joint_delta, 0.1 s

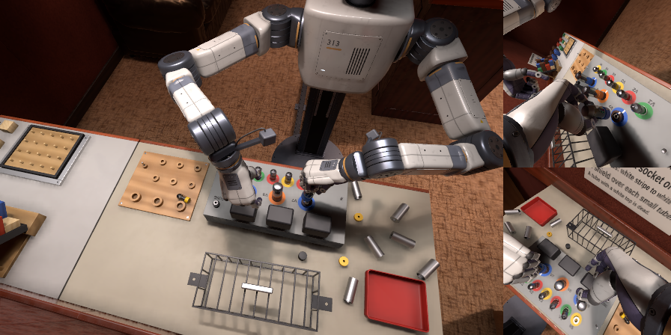R joints 91 43 -71 84 96 -87 37, 581 -173 251, -42 23 -88, 90 25 -37, 26, tips 15 18 124, 15 76 126, 6 43 74, -10 40 66, -21 39 59. L joints 74 25 -63 98 90 -71 -37, 518 -36 183, 21 -9 -97, 18 98 -5, 16, tips 15 -25 124, 16 -66 125, 7 -45 63, -10 -43 56, -22 -41 51. Torso joints 672. Base. Camera 837 -103 854, -45 -14 -88, -23 97 -4

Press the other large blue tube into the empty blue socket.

R501499500500501499500500t500500500i500500500m500500500r500500500l500500500 L503496471509456492580484t500489498i501510497m500501501r500500500l500500500 B500500500
